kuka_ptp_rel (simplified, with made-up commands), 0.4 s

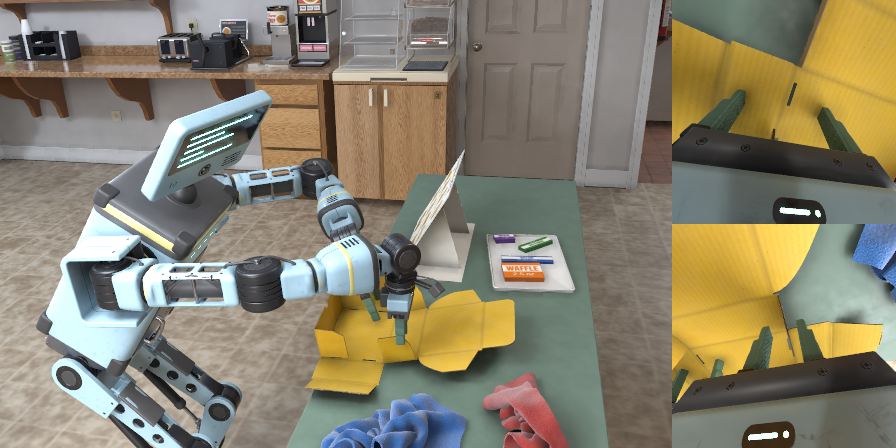R joints 127 7 -92 40 -86 92 -145, 685 -114 88, 0 1 -100, -2 -100 -1, 34. L joints 128 29 -104 98 -108 72 -102, 592 124 17, 34 2 -94, 7 -100 0, 100. Torso joints 308. Base. Camera 836 -1436 952, -20 89 -40, 98 19 -5

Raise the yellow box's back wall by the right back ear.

R: PTP_REL {A1 0.27, A2 -0.88, A3 0.08, A4 -1.98, A5 0.05, A6 0.37, A7 -1.09}
